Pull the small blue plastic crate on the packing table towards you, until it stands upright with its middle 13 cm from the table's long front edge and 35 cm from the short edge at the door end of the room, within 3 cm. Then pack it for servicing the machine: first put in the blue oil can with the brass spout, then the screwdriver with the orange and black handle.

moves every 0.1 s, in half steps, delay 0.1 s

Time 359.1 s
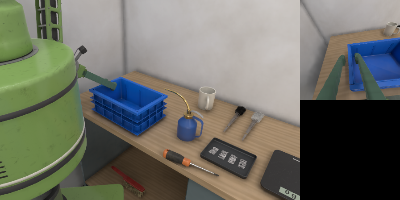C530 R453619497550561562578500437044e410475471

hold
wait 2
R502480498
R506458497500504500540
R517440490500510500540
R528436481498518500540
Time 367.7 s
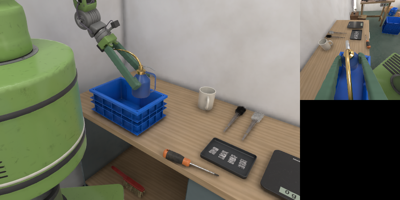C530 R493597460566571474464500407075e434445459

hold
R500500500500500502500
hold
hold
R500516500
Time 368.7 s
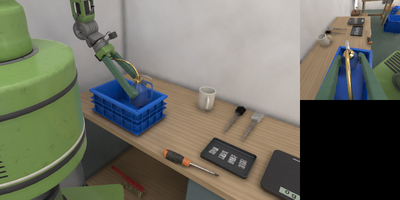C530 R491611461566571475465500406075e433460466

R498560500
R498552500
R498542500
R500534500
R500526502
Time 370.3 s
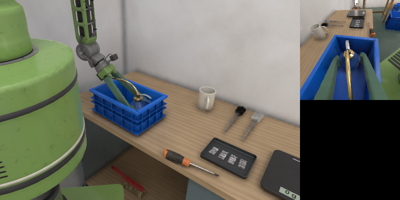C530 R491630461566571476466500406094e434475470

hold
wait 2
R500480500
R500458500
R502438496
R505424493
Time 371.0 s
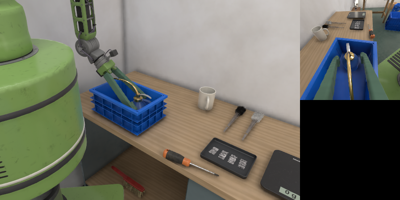C530 R491624461566571476466500406094e434471469

R508414483500502502500
R516410468502504504472
R528422445501506508500
R537446424503506510500
R544478412505506513500
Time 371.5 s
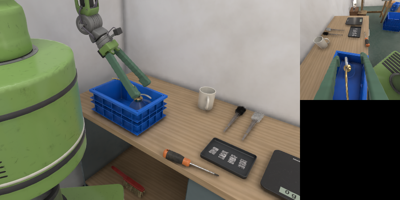C530 R497601449561576477463501407090e442442455

R545504408505508513500
R545524406503508512500
R545534408505506513500
R542540410505506513500
R542544412505506513500
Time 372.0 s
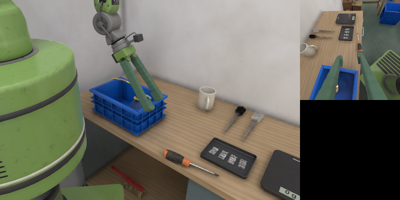C530 R508606427550583477458500409066e462440444

R540548416505506513500
R539548420507506511500
R534546429505506509500
R527544443503504506500
R516542462504502504500
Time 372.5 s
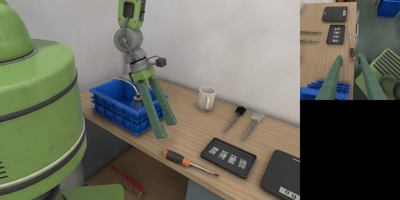C530 R518618405539589479453500412066e488447427

R510536479
R505522491500500500500
hold
hold
hold
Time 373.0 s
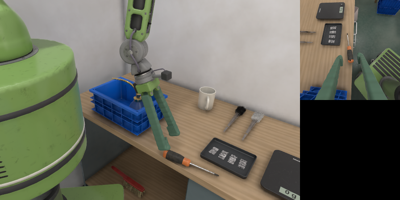C530 R520625401538590480453500412066e495454422

R508514497500500500492
R515532494
R519544490
R519546488
R517542490
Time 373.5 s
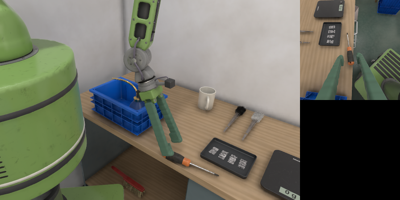C530 R524633399538590480453500412058e500462421

R517536492
R513528493
R507520495
R502510498
hold
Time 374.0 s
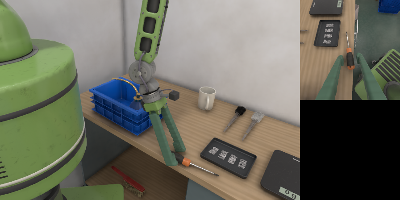C530 R527640397538590480453500412058e503469419

hold
R500500500
R500500500500500500460
R500500500500500500460
R500500500500500500460
hold
R500500500500500500460
R500500500500500500460
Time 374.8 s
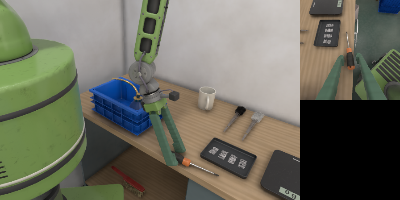C530 R527640398538590480453500412045e504469419

R500500500500500500460
hold
hold
hold
hold
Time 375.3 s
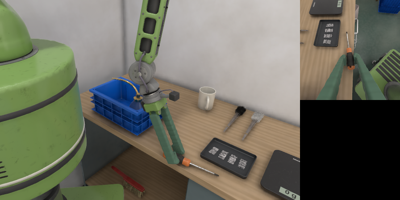C530 R527640398538590480453500412032e504469419

hold
hold
hold
R500480500
R500458500
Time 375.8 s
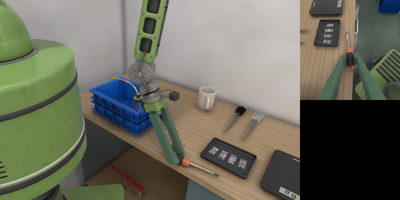C530 R527640398538590480453500412031e504469419

R500438500
R500422500
R500406500
R498396502
R493392509
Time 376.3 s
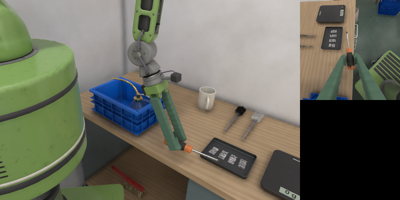C530 R527622398538590480453501412031e498451415

R488392521
R478400536
R468408549498498500500
R460424566
R453440577
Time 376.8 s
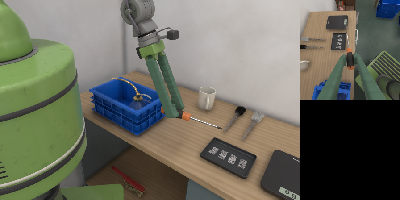C530 R522594405538590480454500411031e478424413

R448458587500498502500
R445470592
R443482594502498500500
R441490596502498500500
R441494594500496502500
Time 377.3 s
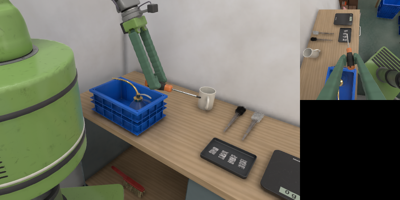C530 R508582429539590481455500411031e457416422

R443494594
R443492594502498502500
R441494596
R441500596502496500500
R443508594
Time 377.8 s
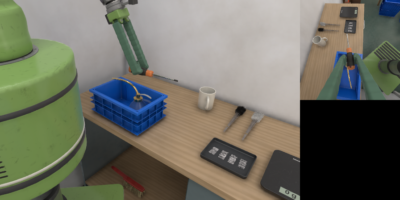C530 R491580455539590481457499410031e443418434

R445524592
R448540587502498502500
R458560572
R468574553502496500500
R480576534
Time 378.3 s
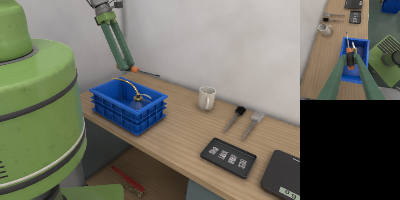C530 R476589479539590481459499409031e434430448

R490570519
R495556507
R498540502
R500520500502500500500
hold
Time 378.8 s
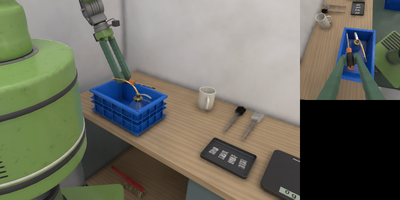C530 R473606484539590482460500408031e433444458

hold
hold
R500520500
R500540500
R500556502
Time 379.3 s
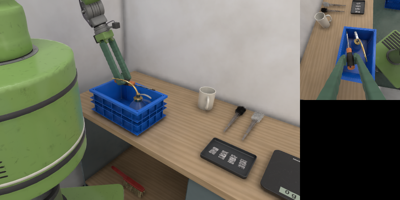C530 R473610484539590482460500408031e433448460

R500566500
R500570500
R500570500
R500564500
R500554500
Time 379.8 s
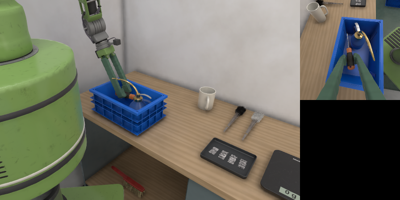C530 R473626484539590482460499409031e434461466

R500544500
R500536500
R500528500
R500518502
R500508500
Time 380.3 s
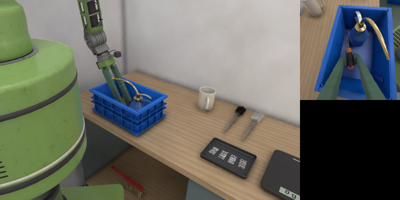C530 R473638484539590483460500408031e435472469

R500502500
hold
hold
R500500500500500500517
hold
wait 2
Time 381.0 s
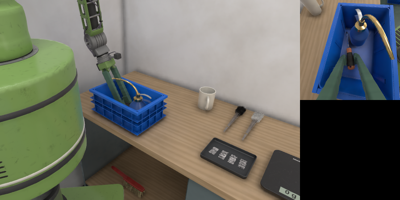C530 R473639484539590483460500408035e435472469

hold
hold
hold
hold
R496490502
R492472503
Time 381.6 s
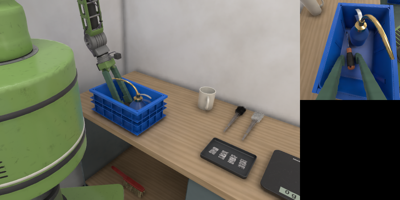C530 R473639484539590483460500408048e435472469

R487452505
R483436506
R479422510
R475410511
R475402511498500498500
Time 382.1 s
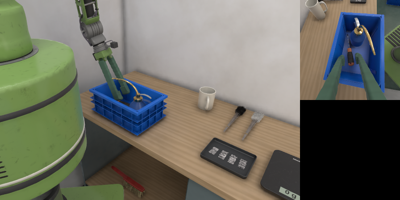C530 R469625486539590484460501408048e431460466

R479400510495500493500
R481400506493502489503
R487400505492502485500
R492404503490500481540
R496416502488500479540
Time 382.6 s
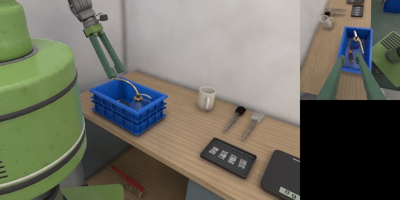C530 R464597488546587481460501408048e422441458

R500432502488502481540
R502448502490502483539
R502466500493500487500
R500486500
hold
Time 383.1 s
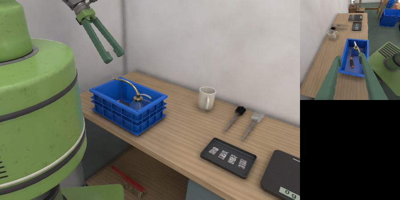C530 R463580488559577474460500408088e415437455

R502502500
hold
hold
hold
hold
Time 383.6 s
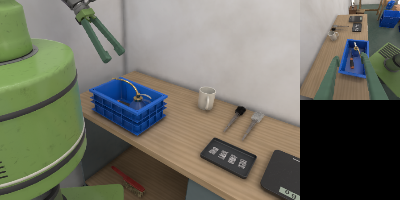C530 R463580488559576474460500408096e415437456

hold
hold
hold
hold
hold
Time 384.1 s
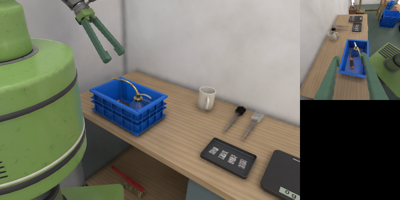C530 R463580488559576474460500408096e415437456

hold
hold
hold
hold
hold
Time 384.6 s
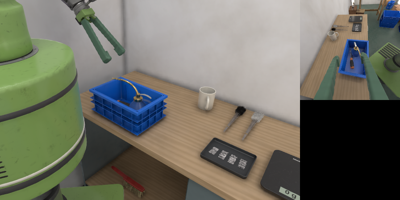C530 R463580488559576474460500408096e415437456

done
